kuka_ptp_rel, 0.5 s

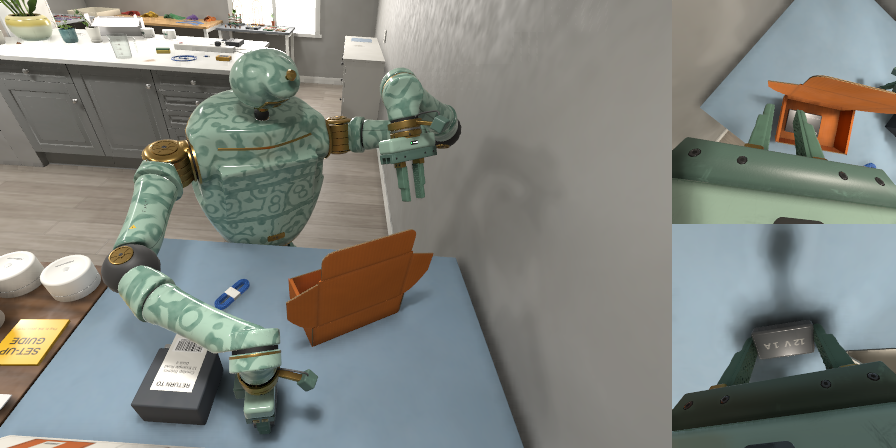R joints 94 26 -84 64 115 -107 3, 643 -204 14, -1 -1 -100, 93 -38 0, 70. L joints 119 44 -63 114 140 -138 116, 514 197 323, 48 -2 -88, -6 -100 -1, 26. Torso joints 209. Base. Camera 922 -243 690, -66 41 -63, 49 87 5

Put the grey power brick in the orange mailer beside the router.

R: PTP_REL {A1 2.98, A2 0.52, A3 0.10, A4 1.41, A5 3.60, A6 -3.63, A7 2.62}
R: GRIP(60.0)
L: PTP_REL {A1 0.04, A2 0.04, A3 -0.01, A4 0.07, A5 0.04, A6 0.01, A7 0.04}
